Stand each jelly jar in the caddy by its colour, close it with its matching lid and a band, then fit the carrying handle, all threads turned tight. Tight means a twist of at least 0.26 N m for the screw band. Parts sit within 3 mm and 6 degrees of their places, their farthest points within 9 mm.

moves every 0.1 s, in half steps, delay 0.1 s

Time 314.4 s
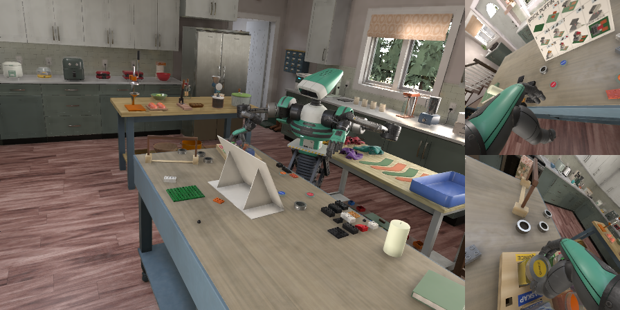C520 R519670747500600500405500531053t517513624i525581625m506581625r490543556l478541551e529629823 L646646677500600500555500583065t515493624i524414626m506413625r490459566l479461560e741620715

R500500500500468500500t500498500i500502500m500503500
R499498502500446500500t499493500i500506500m500506500r500499502l500499502
R498498503500420500500t499492500r500498506l501497503e497484577
R499500502498400499500t499495500i499504500r500499504l500498505
R499500502499390497500t499499500r500499503l500499503
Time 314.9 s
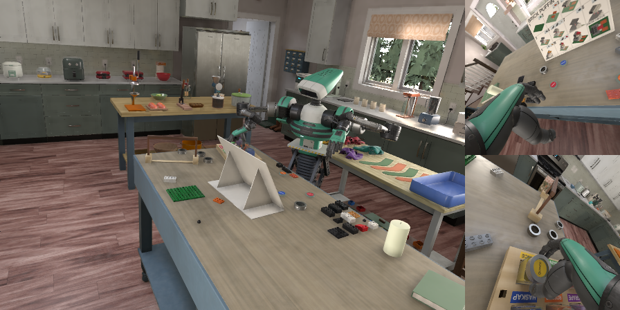C520 R518670747500600501401500485067t516505624i525588625m506588625r490541559l479539553e528625838 L646646677500600500555500583065t515493624i524414626m506413625r490459566l479461560e741620715

R499498502498388499500r500499505l500500502
R498498499498388499500l501500502
R498498499498390499500r500500504
R497498498498394499500l501500502
R497498498498398499500l500500502
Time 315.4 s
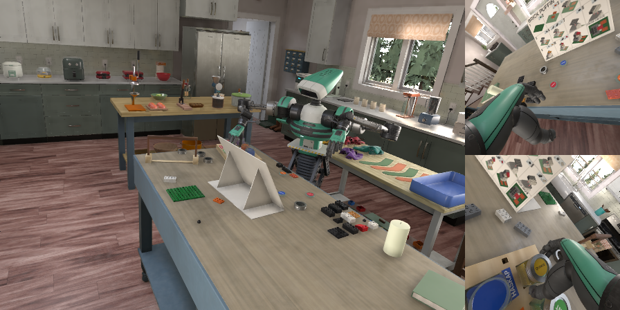C520 R518670747499600502449501414068t515505624i524588625m506588625r490540565l479539557e531624853 L646646677500600500555500583065t515493624i524414626m506413625r490459566l479461560e741620715

R497498498498398499500
R498498499499398497500
R499498497499396497500
R499498497498394499500t500501500i500498500m500498500
R500498496498406499500t500503500
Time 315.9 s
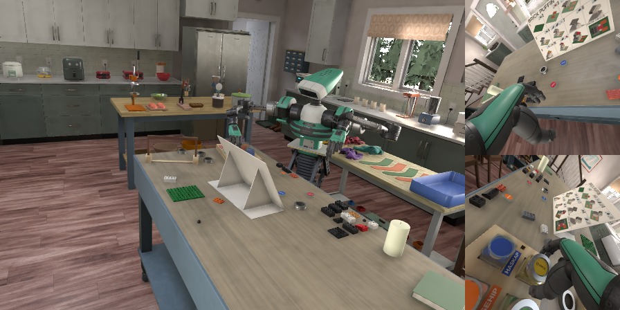C520 R518670747499600501535501406068t515505624i524588625m506588625r490540566l478539559e530626849 L646646677500600500555500583065t515493624i524414626m506413625r490459566l479461560e741620715

R501500498498428499500t501517499i499492500m500492499r500500499l501500499e493506436
R503500499500458500500t500503500i500498500m500499500r500500501l500500501
R502498501500482500500
Rt499495500r500500501l500500501
Ri500501500
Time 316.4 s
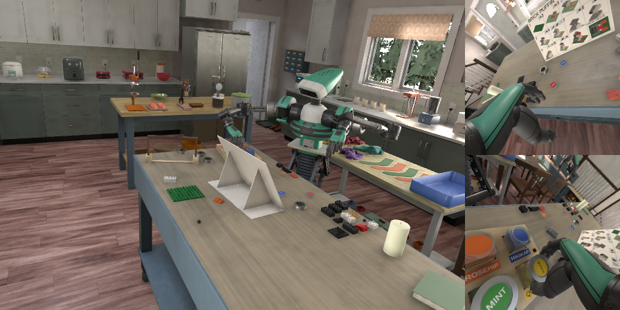C520 R518670746500600499579499438059t515510624i524584625m506585625r490540566l478539560e528628836 L646646677500600500555500583065t515493624i524414626m506413625r490459566l479461560e741619715

Rt500501500i500498500m500498500
Rt500505500i500495500m500495500
R497498501m500495500
R499496502500504500500t500505500i500495500m500495500
R499498502500508500500t500504500i500497500m500497500
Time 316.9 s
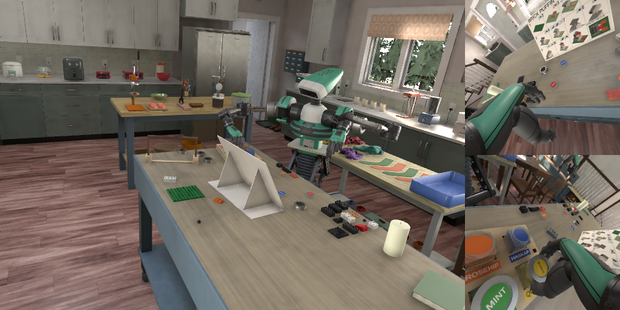C520 R518670746500600499578499438054t515512624i524581625m506582626r490540567l478539560e528628836 L646646677500600500555500583065t515493624i524414626m506413625r490459566l479461560e741619715

R499498502500524500500t502525496i499487499m500488497r500500497l500500498
R499500502500544500500t504544487i498478496m499479494l501500497
R499500502501572503500t506551481i497473494m499474491r500500497
R499500502501594503500t505546483i497475494m499476492r500500497l501501497
R501500503499604502500t505543486i497475495m500476493r500500497
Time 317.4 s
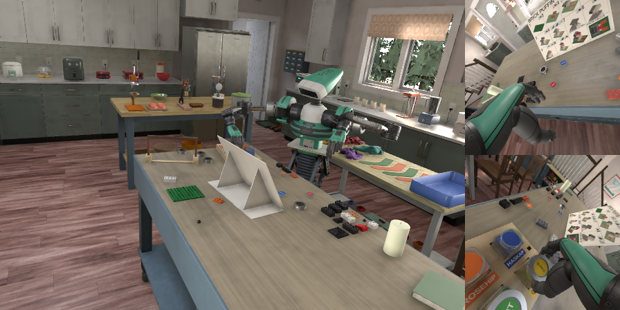C520 R518670747499600500549501413050t515515624i524580626m506580625r490540563l479539557e529627844 L646646677500600500555500583065t515493624i524414626m506413625r490459566l479461560e741619715

R501500503498606499500t503536490i497479496m500481495r500500497l501501498
R502500501498602499500t503528494i498484498m500485497r500500497l500500498
R500500500500600500500t502519497i498488499m500489498l500500498
R500500500500600500500t502511498i499492499m500493498r500501497l500500498
R502502501500606500500t502508499i499493499m501494499l500501498e489498466
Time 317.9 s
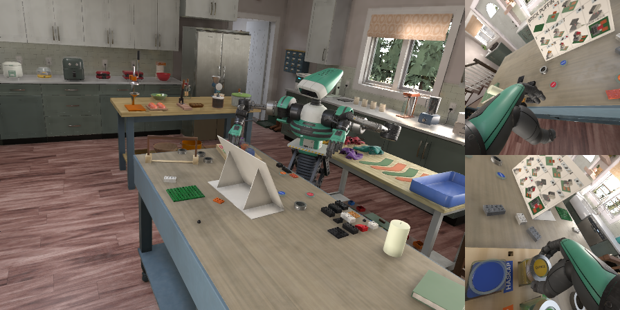C520 R518670747500600501454500411051t515514625i524581626m506581625r490540559l479540553e531625854 L646646677500600500555500583065t515493624i524414626m506413625r490459566l479461560e741619715

R502502501500612500500t501508499i499494499
R502500501502614501500t502512499i498492499m500492499r499501499
R502500501502614501500t502523496i498487498m500488497r499501500
R502500501502614501500t503535491i498481497m500482495
R502500501502606501500t504538490i498480497m500481495r500501499l500501500e498508400
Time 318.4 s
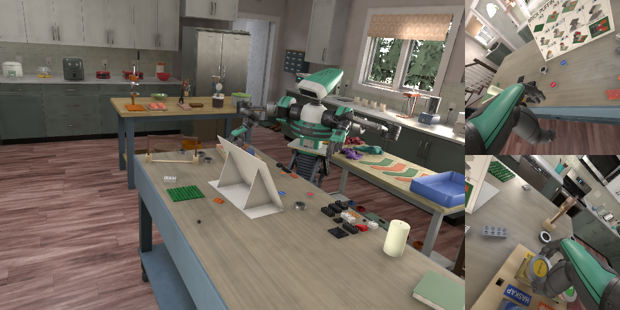C520 R518670747500600500401500489051t515514624i524580625m506580625r490542557l478541552e528627835 L646646677500600500555500583065t515493624i524414626m506413625r490459566l479461560e741620715

R502500501503584499500t504537491m500482496
R502500501503558499500t504533492i497482497m499484496r500501499e504496440
R502500501503530499500t504530493i497485497m500486496r500501499l500500499
Rt503524495i498488498m500489497
Rt502518497i498490499m500491498
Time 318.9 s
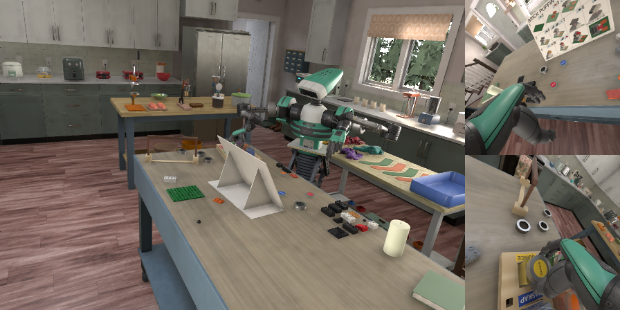C520 R519670747500600500406500533050t515514624i524580625m506580625r490543556l478542551e529627823 L646646677500600500555500583065t515493624i524414626m506413625r490459566l479461560e741620715

Rt501515498i498491499m500492498
Rt501515498i498492499m500493498
Rt501513499m501494499
R502500501500498500500t500506500i500497500m500497500
R502500501500496500500t501500500i501500500m500500501e500492500
R502500501500494500500t500499500i500501500m500501500e499488506
R500500500500492500500t500498500i500502500m500501500e499488506
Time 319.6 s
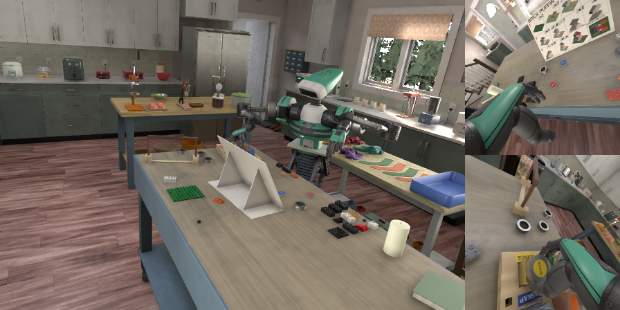C520 R519670747500600501405500531054t516512624i525582625m506581626r490543556l478542551e529626823 L646646677500600500555500583065t515493624i524414626m506413625r490459566l479461560e741620715

R500500500500476500500t499498500i499502500m500502499e497490521
R500498500500458500500t499495500i500504500m500504500
R499498502500432500500t499493500i500507500m500508500r500500503l500499501
R499498502498408499500t499495500i500505500m500506500r500497506l501498505
R498500503498396499500i500502500m500503500r500498504l501499504
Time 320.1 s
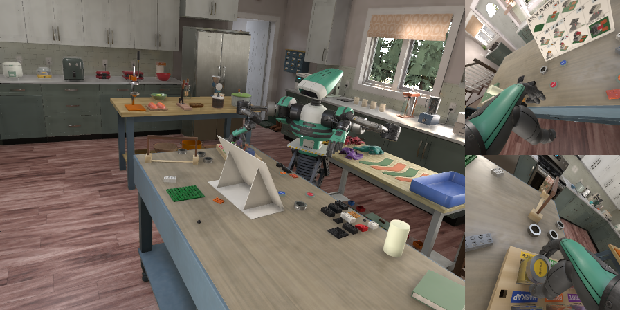C520 R519670747500600501400500494067t515506625i524588625m506588626r490543557l478541551e528624831 L646646677500600500555500583065t515493624i524414626m506413625r490459566l479461560e741620715

R499500502500392500500r500498506l501499506
R499500502500390500500r500499505
R498500499498390499500t500501500l500499504
R497498498497394498500r500500502l500500502
R497498498498398499500
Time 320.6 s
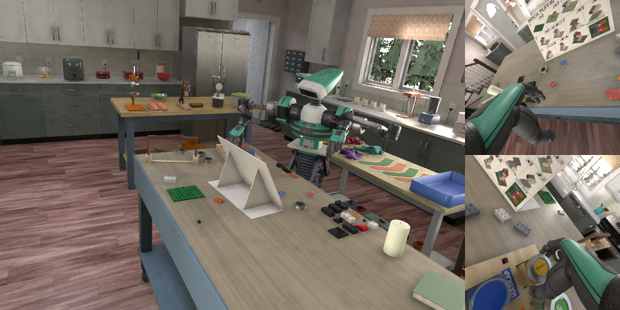C520 R518671747499600501447501415069t515505624i524589625m506589626r490540565l479539559e531624852 L646646677500600500555500583065t515493624i524414626m506413625r490459566l479461560e741620715

R497498498498402499500
R498498499498402499500
R498498499499400497500e490504462
R499498497499396497500
R499498497498402499500
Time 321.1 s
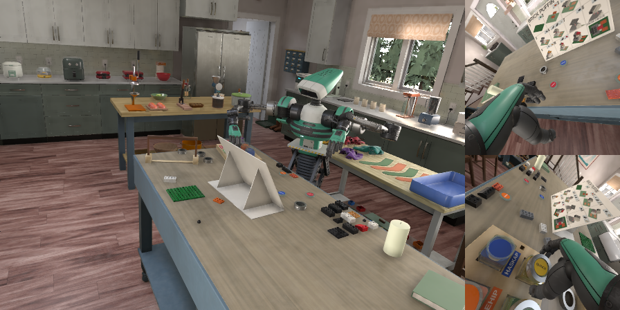C520 R518670747499600500532501405068t515505624i524589625m506589626r490540566l478539559e530625851 L646646677500600500555500583065t515493624i524414626m506413625r490459566l479461560e741620715

R501502498498420499500t501511500i499495500m500494499r500500499
R501500498498446499500t500501500i500499500m500498500r500500501e493500452
R501500498500474500500t500508500i500495500m500495500r500500499
R500498500t499497500i500499500m501500500r500500501
Rt500498500
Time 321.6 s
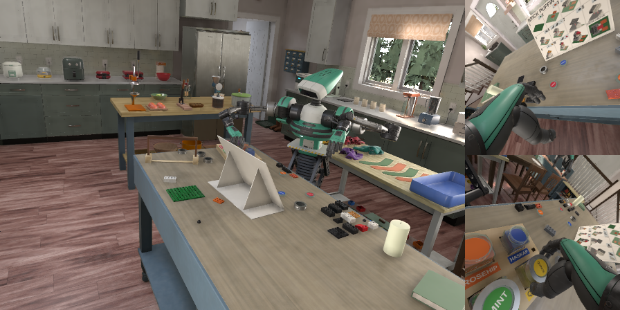C520 R518671746500600499574500433058t515511625i524585625m506585625r490540566l478539559e528626838 L646646677500600500555500583065t515493624i524414626m506413625r490459566l479461560e741620715

Ri500501500m500501500
Rt500504500i500495500m500495500
R499498502t500504500i500495500
Rt500504500i500495500m500495500
R499498502500504500500t500499500i500499500m500499500
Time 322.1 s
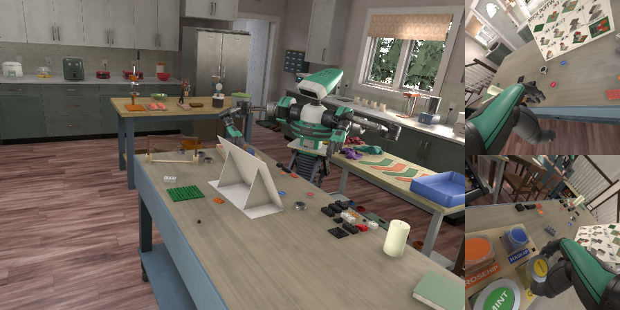C520 R518670747500600499574500432055t515511625i524582626m506581625r490540566l478539559e528626838 L646646677500600500555500583065t515493624i524414626m506413625r490459566l479461560e741620715

R499498502500516500500t501517498i499491499m500491498r500500498l500500499
R499500502500534500500t503538491i498481497m499482495r500500497l500500497
R498500503500558500500t505552480i497473493m499475491l501500497
R500500504500584500500i497473494r500500497
R501500503500598500500t506551479i497470493m500472491r500500497l501501498
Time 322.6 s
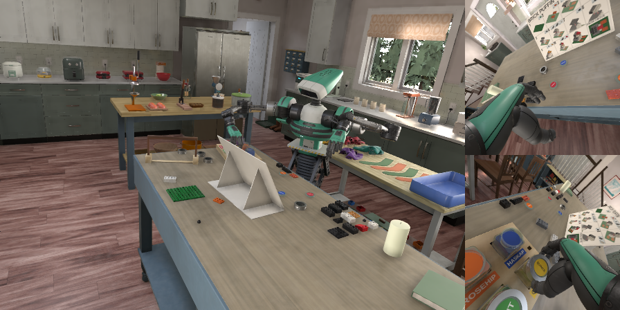C520 R518670747500600500550500413050t515515624i524581625m506580625r490540564l479539557e529625844 L646646677500600500555500583065t515493624i524414626m506413625r490459566l479461560e741620715

R501500503499600502500i497469492l501501498
R501500503499598502500r500500497l500500498
R501500503500598500500l500500498
R499500502500594500500m499472490r500501497l500500498
R499500502499578502500
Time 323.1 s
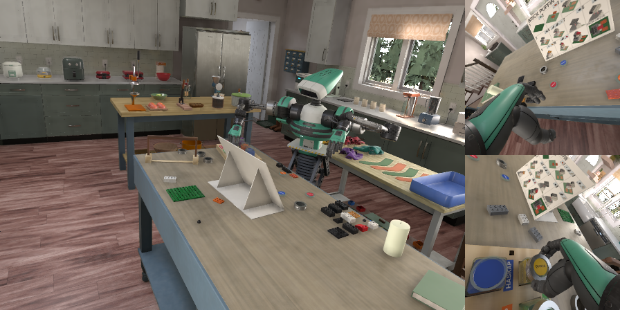C520 R518670747500600500467500406049t515516625i525581625m507580625r490540560l479540554e532624855 L646646677500600500555500583065t515493624i524414626m506413625r490459566l479461560e741620715

R499500502499560502500r500501498l500501498
R499500502500550500500e493496475
R500500500503548499500r500501498
R500500500502546501500
R500502500500546500500
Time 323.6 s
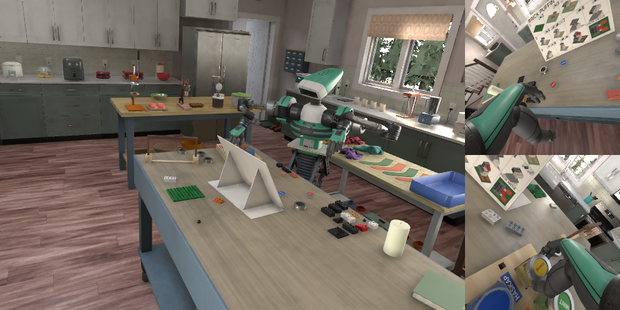C520 R518671747500600501425500434049t515515625i525580625m506579625r490541557l478541551e530624851 L646646677500600500555500583065t515493624i524414626m506413625r490459566l479461560e741619715

R499500502500546500500m499473491r499501499l500501500
R499500502500546500500
R499500502500546500500t505550480i496470493
R499500502500548500500e494498458
R498500503502548501500t509549480i496472493m500474491r500501500
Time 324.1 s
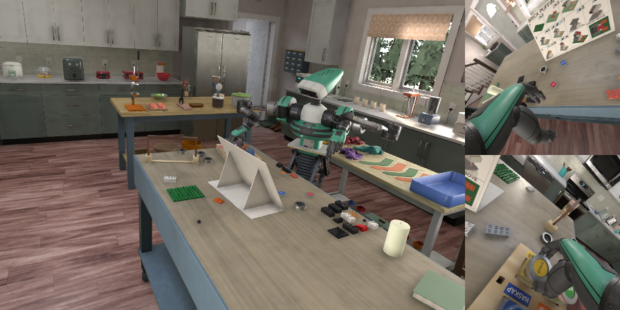C520 R519671747500600500405500468049t511515624i525580625m505579625r490542556l478542551e529625841 L646646677500600500555500583065t515493624i524414626m506413625r490459566l479461560e741619715

R500500504502546501500t512547482
R501498503500490500500t515547483i496474494m500475492
Rt517546483
R502498501498484499500
Rm499477492
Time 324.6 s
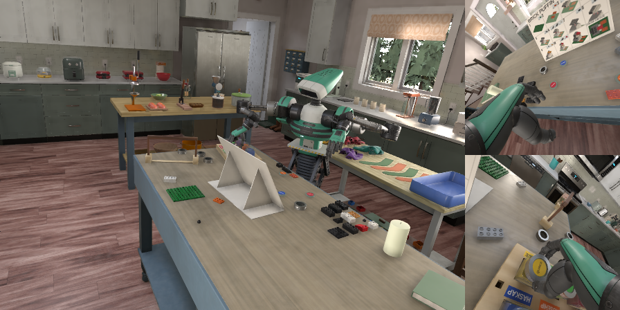C520 R518671748500600500403500476049t513515624i525580625m507578625r490543556l478542551e528625839 L646646678500600500556500583065t515493624i524414626m506413625r490459566l479461560e741620715

hold
R502500497500504500500t511546483i496474494m498478493
R501500498500518500500
R501500498500528500500t512544484i496475494
R502500497500522500500
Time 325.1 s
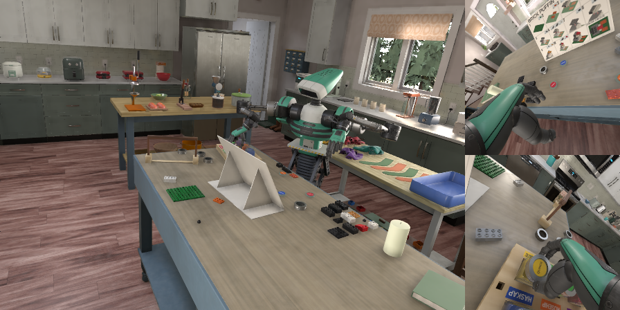C520 R518671747500600500402500482049t510515624i525579625m506579625r490543556l478542551e528625837 L646646677500600500555500583065t515493624i524414626m506413625r490459566l479461560e741620715

R501498498500512500500t516543485m499478493
Rt518543485i496477494
Ri496477495
R502498501500502500500t514531493i497484497m500485496
R503498499500498500500t504509499i499495499m500495499
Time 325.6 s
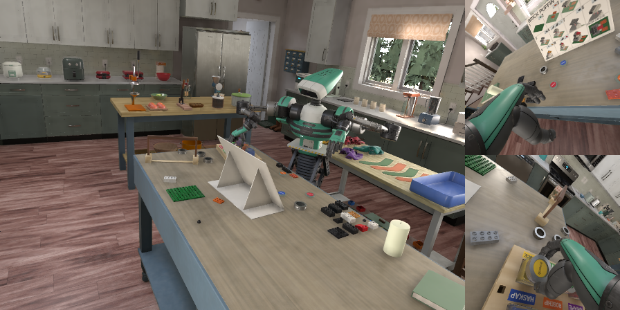C520 R518671747500600500401500488049t509515624i525579625m506579625r490543556l478542551e528625835 L646646677500600500555500583065t515493624i524414626m506413625r490459566l479461560e741620715

R503500499500494500500t500499500i500501500m500501500
Rt499499500i500501500
Rt500499500i500501500m500501500
Rt500498500i500502500m500502500
Rt502494499i500505500m500506500r500499502l500499501
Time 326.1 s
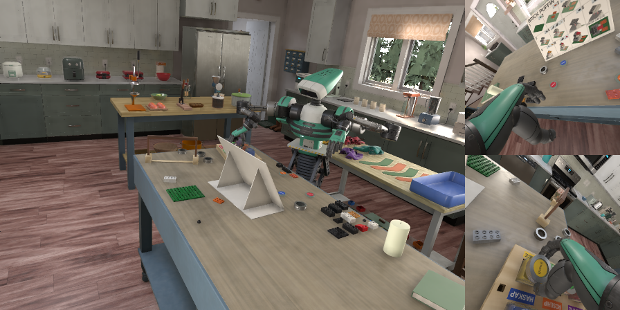C520 R519671747500600500401500485054t508512624i525582625m506581625r490543556l478542551e528625836 L646646677500600500555500583065t515493624i524414626m506413625r490459566l479461560e741620715

Rt504490500i499512500m500512500r500498503l500498503
Rt505493500i499509500r500497504l501498506
R499498502t504497501i499503500m500504500r500499506l500499504
Ri500497500m500498500l500500502
Rt502501500i500496500m500496500r500500504l500500502
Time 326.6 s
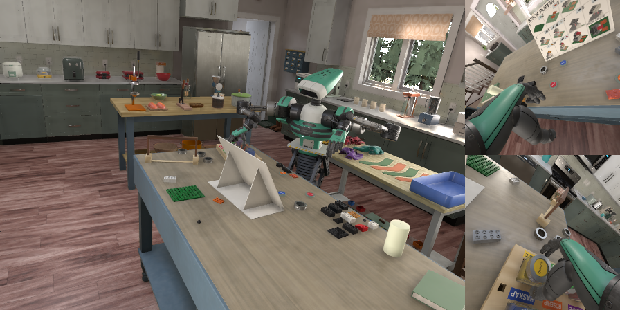C520 R519671747500600500401500485073t513504624i524591625m506592625r490540562l478540556e528625836 L646646677500600500555500583065t515493624i524414626m506413625r490459566l479461560e741620715

R500484500t501501500
R500464500500498500500t501501500m500498500r500500502
R515454490500488500500l501500501
R535456479500476500500r500500501
R551466467500466500500e499484486
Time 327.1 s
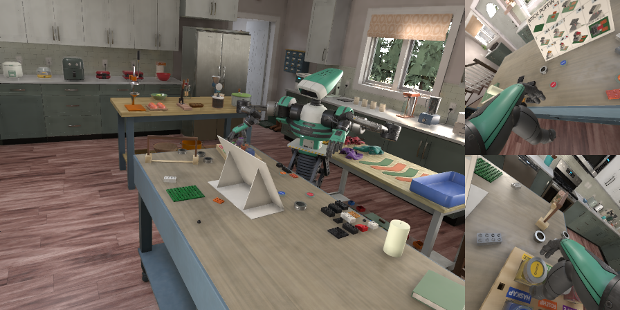C520 R520664746500600500402500480068t515505624i524588625m506589625r490541565l478540558e528624836 L646646677500600500555500583065t515493624i524414626m506413625r490459566l479461560e741620715

R559478462500462500500l500499501
R561488461500460500500
R564494461500460500500
R564498461501460498500
R564500461501460498500
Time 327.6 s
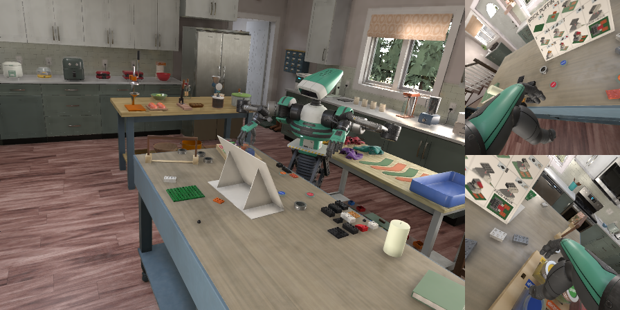C520 R536660736499600500414499448068t515505624i524588625m506588625r490540566l478539559e528622831 L646646677500600500555500583065t515493624i524414626m506413625r490459566l479461560e741620715

R564500461500460500500
R564498461498460499500
R564498461498460499500e505498468
R562498460500462500500e504492470
R562502460500462500500
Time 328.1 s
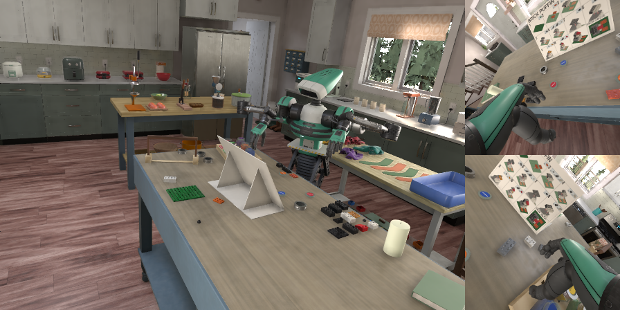C520 R552660726500600500438500422068t515505624i524588625m506588625r490540566l478539559e528622823 L646646677500600500555500583065t515493624i524414626m506413625r490459566l479461560e741620715

R564506461500460500500
R562520464498460499500
R558526464498460499500
R554538466500460500500
R550542469500460500500
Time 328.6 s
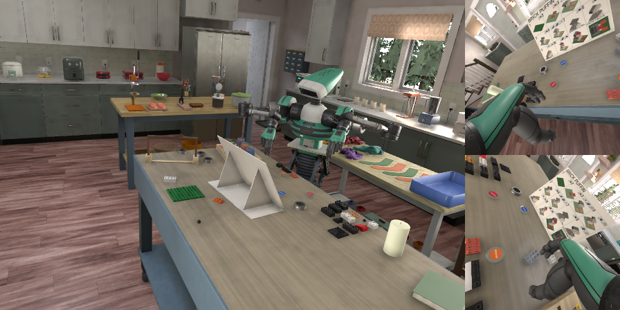C520 R568664716499600500469500405068t515505624i524588625m506588625r490540566l478539559e530624814 L646646677500600500555500583065t515493624i524414626m506413625r490459566l479461560e741619715

R549548471498462499500
R548550472498462499500
R545552473500460500500e510520474
R544554472500460500500e511518472
R536550477498468499500e511520476 L500500500
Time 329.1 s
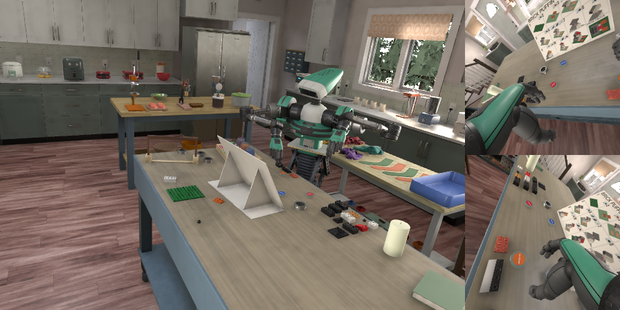C520 R581678708499600500507500400068t515505624i524588625m506588625r490540566l478539559e534630805 L646646677500600500555500583065t515493624i524414626m506413625r490459566l479461560e741619715

R528546484498480499500e510520483
R516530493498490499500
R506514497
R500502500500500500500
hold
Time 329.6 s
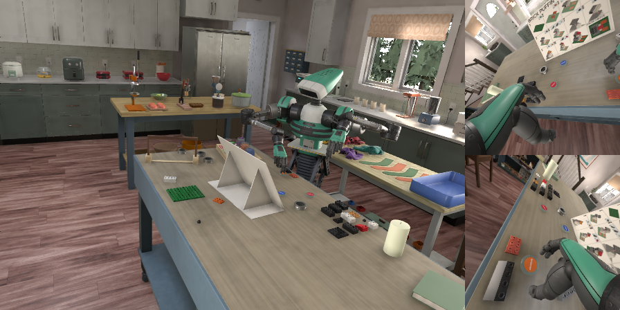C520 R585685706499600500517500401068t515505624i524588625m506588625r490540566l478539559e535633802 L646646677500600500555500583065t515493624i524414626m506413625r490459566l479461560e741620715

R500498500
R508502498
R519506495
R524516495
R518526497t500502500i500499500m500499500
R510528499t500507500i500493500m500493500
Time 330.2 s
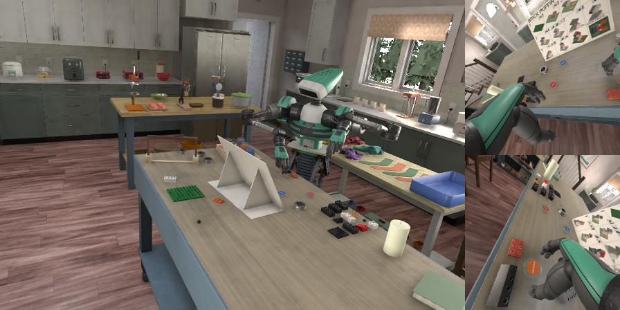C520 R588686705499600500517500401068t515505624i524588625m506588625r490540566l478539559e536634800 L646646677500600500555500583065t515493624i524414626m506413625r490459566l479461560e741620715

R503522499t500512500i500488500m500488500
R500510500t500512500i500488500m500488500
R499504502t500504500i500498500m500498499
Rt501511499i499495500m500496499r500500498l501501498
Rt502521496i499491498m500492497r500500497
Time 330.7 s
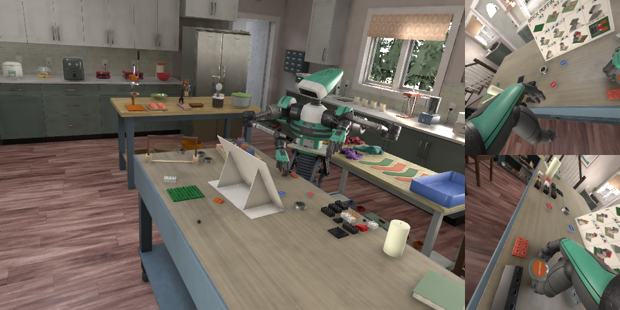C520 R590691705500600500517500401047t515515624i524578625m506577625r490540566l478539559e537636799 L646646677500600500555500583065t515493624i524414626m506413625r490459566l479461560e741620715

R500500500t502524495i499487498m500489497l501501497
Rr500500497
Rt502525494i499484497m500488497r500500497l500500498
Rl500500498
Rr500500497l500500498
R498484503500498500500
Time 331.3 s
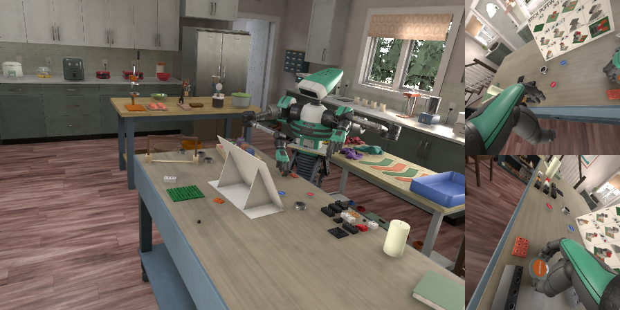C520 R589691705500600500517500401043t515518624i525577625m506576624r490540561l479540555e537636799 L646646677500600500555500583065t515493624i524414626m506413625r490459566l479461560e741620715

R492464509i498485498r500501497l500501498
R478442526500492500500
R461432551500484500500
R448428567500478500500t502525494i498486497r500501498l500501498
R442430573500478500500t502524494e470466589
